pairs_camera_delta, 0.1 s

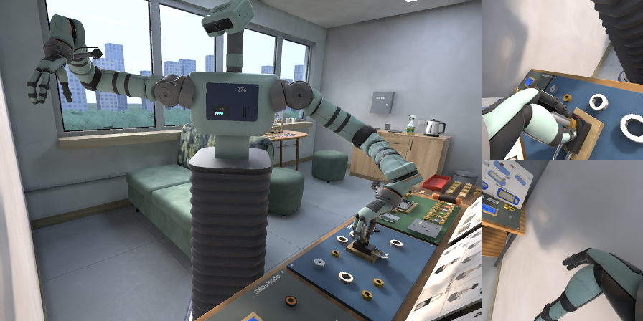R -471 -156 627, -3 97 25, -3 25 -97, 81, tips 13 -10 103, 18 89 104, 3 90 105. L 346 217 701, -4 97 25, 92 -6 38, 13, tips 12 -25 104, 20 -51 105, 5 -50 105. Base. Camera 421, 4 -97 -25

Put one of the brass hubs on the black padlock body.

R: position x=+0 y=+0 z=+0 rotation rx=+0.0 ry=+0.0 rz=+0.0 | L: position x=+1 y=+0 z=+0 rotation rx=+0.1 ry=+0.0 rz=-0.1 grip=+3 thumb thumb_x=+0 thumb_y=+2 thumb_z=+0 index index_x=+0 index_y=-2 index_z=+0 middle middle_x=+0 middle_y=-2 middle_z=+0 | base forward=+0 left=+0 turn_left=+0.0
